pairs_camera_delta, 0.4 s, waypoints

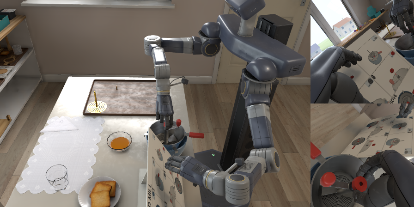R 55 91 1224, -2 79 61, 12 61 -78, 24, tips 15 28 123, 24 67 125, 6 68 125, -10 40 62, -21 39 56. L 102 244 954, -30 44 85, 69 71 -12, 96, tips 15 12 123, 21 -106 124, 4 -106 125, -13 -107 122, -28 -104 102. Base. Camera 992, 2 -80 -61

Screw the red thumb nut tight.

R: position x=+2 y=+1 z=+0 rotation rx=-0.8 ry=+27.0 rz=+20.3 grip=-15 thumb thumb_x=+3 thumb_y=+16 thumb_z=-5 index index_x=-1 index_y=-9 index_z=-2 middle middle_x=+0 middle_y=-9 middle_z=-2 ring ring_x=+0 ring_y=+0 ring_z=-4 little little_x=+0 little_y=+0 little_z=-3 | L: position x=+0 y=+1 z=+0 rotation rx=+0.0 ry=+0.0 rz=-0.1 | base forward=+0 left=+0 turn_left=+0.0
